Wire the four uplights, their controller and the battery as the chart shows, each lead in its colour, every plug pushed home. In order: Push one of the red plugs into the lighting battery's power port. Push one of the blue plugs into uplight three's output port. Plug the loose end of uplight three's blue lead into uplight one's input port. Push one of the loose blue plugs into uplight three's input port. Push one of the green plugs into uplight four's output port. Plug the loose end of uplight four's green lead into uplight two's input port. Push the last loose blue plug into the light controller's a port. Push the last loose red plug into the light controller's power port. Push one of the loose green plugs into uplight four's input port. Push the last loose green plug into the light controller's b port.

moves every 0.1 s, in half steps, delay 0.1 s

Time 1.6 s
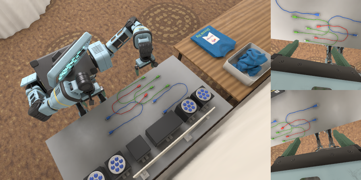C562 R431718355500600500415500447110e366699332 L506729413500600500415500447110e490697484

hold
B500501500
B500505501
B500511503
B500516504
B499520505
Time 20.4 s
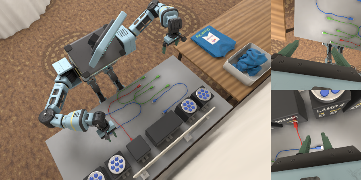C562 R448773309524592469420501439036e361731332 L553729459500600500421500439110e530697529

R410488472
R409490470503500503500e425498519 Le500502500
R409490468e429498523
R410490466503500503500e434506524
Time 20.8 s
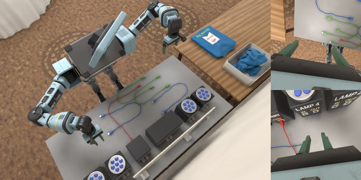C562 R428770303523593471421501439036e343732335 L553729459500600500421500439110e530697529

R411492467e439504527
R416492469503502503500
R424492471
R445496478502500501500
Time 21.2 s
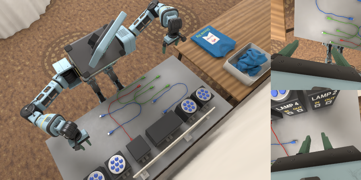C562 R409768296522594472420501440036e329733341 L553728459500600500421500439110e530697529

R462498485
R480498493502500501500
hold
hold
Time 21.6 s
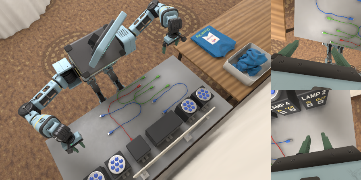C562 R402768293522594473420501439036e324734344 L553729459500600500421500439110e530697529

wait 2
L502502501
L505506504497498500500
L509510508494496500500e501514514
L512514511493496502500e500518518
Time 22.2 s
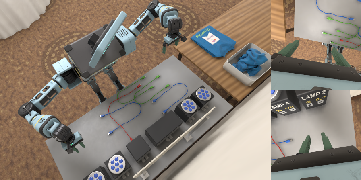C562 R402768293521594473420501440036e324734344 L554729460500600500421500438110e530698529

L514518512490496502500e501524520
L516524512490496502500e503532524
L518528510489494504500e506538524
L517534507486494504500e506544524
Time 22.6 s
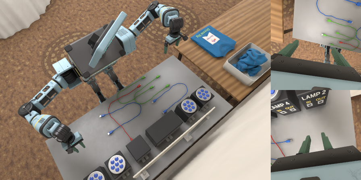C562 R402768293522594473420501439036e324734344 L557733462499600493423495436110e530703534

L516540503485496502500e507550522
L514544496483498504500e510554519
L513546488483500504500e514556512
L509550478482502505500e517562505
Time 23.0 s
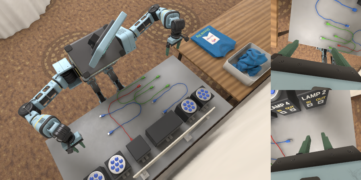C562 R402768293522594473420501439036e324734344 L560742463496598481426484435110e532714539

L502552467482504505500e518568500
L499552456483506504500e521568492
L492550448485508505500e524566481
L485548441488508505500e524566473
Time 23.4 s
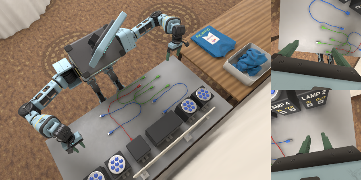C562 R402768293521594473420501439036e324734344 L562753456492594468425473440110e536729539

L479546431489510504500
L473542425490514502500e529562451
L467536420493514499500e524524452
L458528418497516497500e526518443
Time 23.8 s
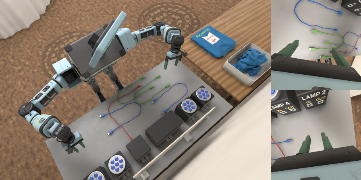C562 R402768293521594473420501440036e324734344 L557764442486591461421466449110e543745530

L454524417498518496500e527520433
L454518419498518493500e524518428
L450510424498518490500e521506425
R500500500 L447504427501518487500e518500428
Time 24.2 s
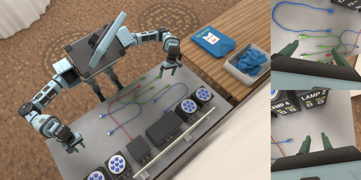C562 R402768293521594473420501440036e324734344 L548769423484591462414468460110e548749515

L447500430500518484500e515490425
L449498437500516484500e511486430
L454496446500516484500e507480434
L456496453502516483500e506474444
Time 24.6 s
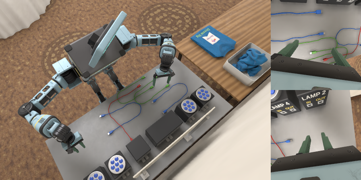C562 R402768293521594473420501440036e324733344 L536770408489593464407478472110e552747498

L459494459500514482500e502470446
L467492465500512484500e500476455
L471494472501510487500e499476465
L477496477501508487500e498480466
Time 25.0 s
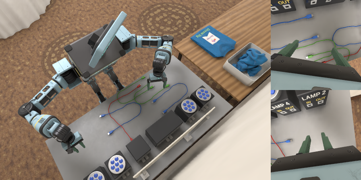C562 R402767293521594473420501440036e324733344 L527768398497594466402491482110e552742486

L482496481499506489500e499484477
L486498488499504492500e497486482
L492496493e498492487
L495498496501502498500e500494494
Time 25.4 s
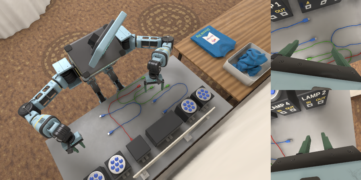C562 R402768293521594473420501439036e324734344 L523767394504594466401499487110e552738480

hold
hold
hold
hold
hold
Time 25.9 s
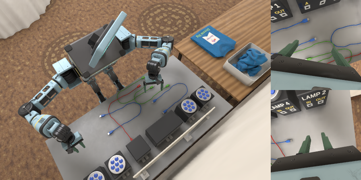C562 R402768293521594473420501439036e324734344 L523767394504594466401500488110e552737479

L502502501
hold
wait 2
L501506498498516499460
L503514497498534499460
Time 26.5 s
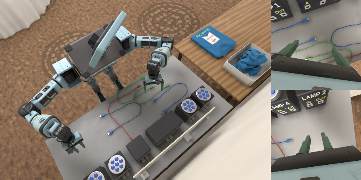C562 R402768293521594473420501439036e324734344 L523767394504594467401500488110e552737479

L505520497500540500460
L507524495500540500460
L505528494500540500463
L507532492500540500500
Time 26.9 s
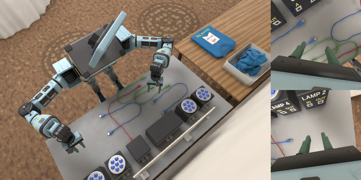C562 R402768293521594473420501439036e324734344 L524772393495594466401500516059e552740481

L508536494499540502500
L508542494500540500500
L508542494498540499500
L505538494500540500500
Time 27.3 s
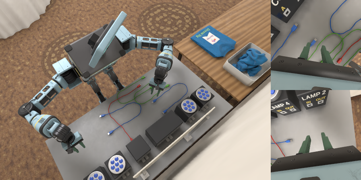C562 R402768293521594473420501439036e324734344 L526780392484594470411500546036e552745481

L504534495500540500500e498510490
L504530495500538500500
L504528498498526499500
L503528500500516500500
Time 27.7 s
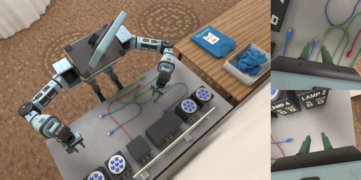C562 R402768293521594473420501440036e324734344 L527787390476594476429500570036e551748479

L501516498500508500500
hold
L500500500
hold
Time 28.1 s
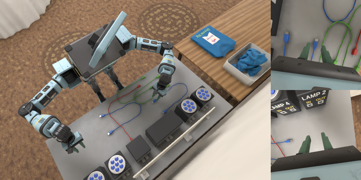C562 R402768293521594473420501439036e324734344 L527791390474594477434500576036e551750478

L500504500500500500489
L499518502
L499532502501500498500
L499542502
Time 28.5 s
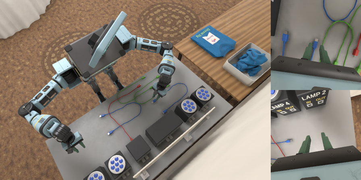C562 R402768293521594473420501439036e324734344 L527794390474594478434500576025e551751478

L499548502
L500540500500502500500
L500526500
L500512500
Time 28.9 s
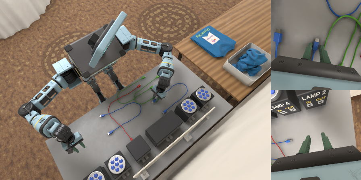C562 R402768293521594473420501439036e324734344 L527803391474594478435500576025e550755478

hold
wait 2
L500500500500500500475
hold
hold
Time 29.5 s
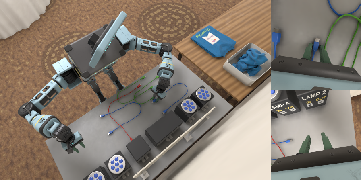C562 R402768293521594473420501439036e324734344 L527804391474594478435500576024e550755479

hold
L502488501500496500500
L506470502500492500500
L516454506500480500500e507474514
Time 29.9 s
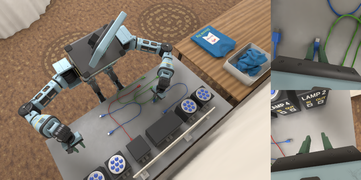C562 R402768293521594473420501439036e324734344 L527803391474594478434500575015e550755479

L528444511500464500500e507470525
L542446519500456500500e506474535
L555454525500454500500e506476542
L566462528500454500500e504478544
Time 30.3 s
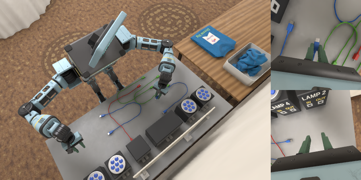C562 R402767293522594473420501439036e324733344 L533792393481594472418500557015e552750484

L571470531500454500500
L573482532500452500500
L574488531500452500500
L574494528500454500500
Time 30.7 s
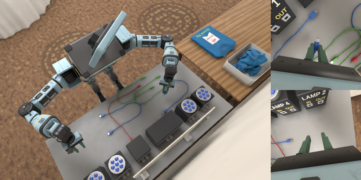C562 R402768293522594473420501439036e324733344 L548785400492594467403500524015e552746494

L576498529501454498500
L576504529501454498500
L577510528500452500500
L577516525500454500500e499494513
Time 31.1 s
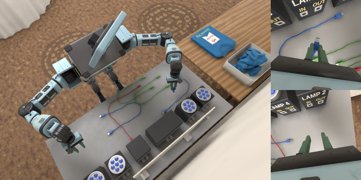C562 R402768293522594473420501439036e324733344 L565785407504594467401500489015e552745500

L575522521501454498500
L570526511500454497500
L562532499498452499500
L549528490500462500500
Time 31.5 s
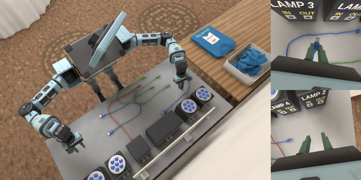C562 R402768293521594473420501440036e324734344 L581789411516594470411500454015e552745501

L536518481501482498500
L521510482501494498500
L508504491
L501500498
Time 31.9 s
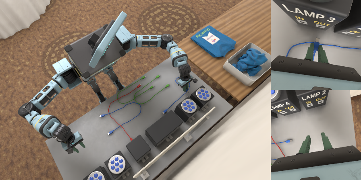C562 R402768293521594473420501440036e324734344 L590794408521594474421501439015e552747494

hold
hold
L509500484499500502500
L518500471
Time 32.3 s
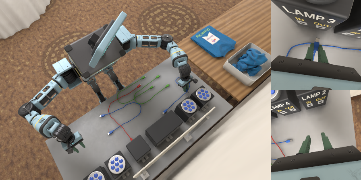C562 R402768293521594473420501439036e324734344 L590794407521594474421501439015e552747494

L519500469
L517498478
L511500488498500499500
L508502494
